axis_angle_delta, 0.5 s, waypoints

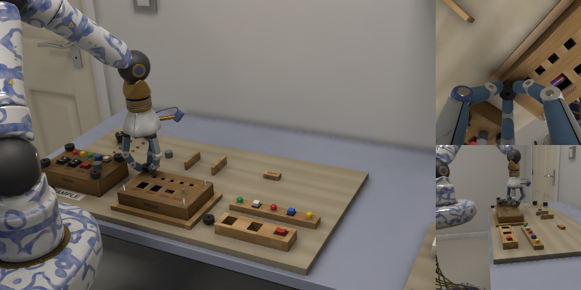R 451 -3 84, 0 0 -100, -98 -21 0, 18, tips 0 -17 145, 14 8 145, -17 8 146. Base. Camera -591 -832 766, 77 46 -44, 48 -87 -7

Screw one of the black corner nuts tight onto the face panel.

position: 0.0 0.0 0.1; rotation: 0.01 0.01 -1.00 2.6; gripper: 0.6; thumb: 0.0 -0.1 0.0; index: 0.0 0.0 -0.1; middle: 0.0 0.0 0.1
base: 0.0 0.0 0.0
